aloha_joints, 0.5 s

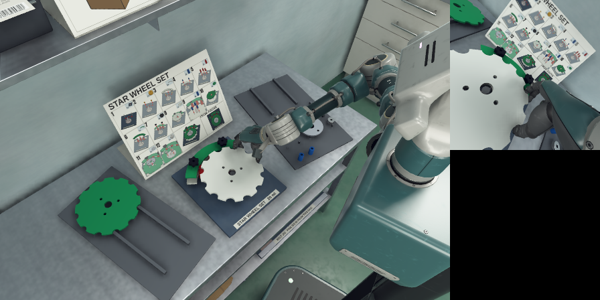R joints 38 64 -75 122 16 -66 81, 440 -207 863, 0 -1 -100, 99 -13 0, 65, tips 14 9 125, 24 95 125, 6 83 125, -10 40 62, -21 40 56. Torso joints 781. Base. Camera 147 420 1812, 31 -51 -80, -85 -53 1
[0.671, 1.110, -1.315, 2.136, 0.271, -1.153, 1.416, 0.68, 0.014, 0.009, 0.125, 0.024, 0.095, 0.125, 0.006, 0.083, 0.125, -0.010, 0.040, 0.062, -0.021, 0.040, 0.056, 0.781, 0.000, 0.000, 0.000]

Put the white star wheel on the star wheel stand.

[0.662, 1.103, -1.310, 2.147, 0.261, -1.190, 1.451, 0.52, 0.016, 0.021, 0.124, 0.023, 0.080, 0.125, 0.006, 0.083, 0.125, -0.009, 0.041, 0.056, -0.021, 0.041, 0.052, 0.781, 0.000, 0.000, 0.000]
